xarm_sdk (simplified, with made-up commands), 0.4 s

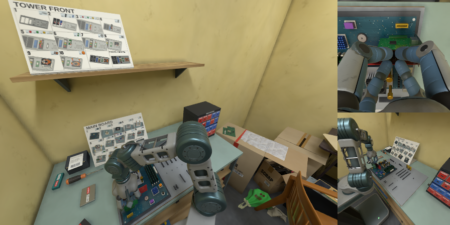R 359 145 116, 1 1 -100, 70 72 1, 13, tips 0 -15 156, 16 0 156, 0 16 157, -16 0 156. Base. Camera 19 118 739, 76 -44 -48, -50 -87 0
arm.set_servo_cartesian([358.7, 144.6, 115.9, 179.1, 0.2, 135.7])
arm.set_gripper_position(67)
arm.move_thumb(0.0, -15.5, 156.3)
arm.move_index(16.4, 0.0, 156.1)
arm.move_middle(0.0, 16.2, 156.5)
arm.move_ring(-16.5, 0.0, 156.3)
base.move(0.0, 0.0, 0.0)

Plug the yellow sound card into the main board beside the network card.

arm.set_servo_cartesian([394.9, 106.4, 123.6, 179.3, 0.3, 135.6])
arm.set_gripper_position(97)
arm.move_thumb(0.0, -19.0, 157.7)
arm.move_index(17.9, 0.0, 156.8)
arm.move_middle(0.0, 17.6, 157.2)
arm.move_ring(-18.4, 0.0, 157.2)
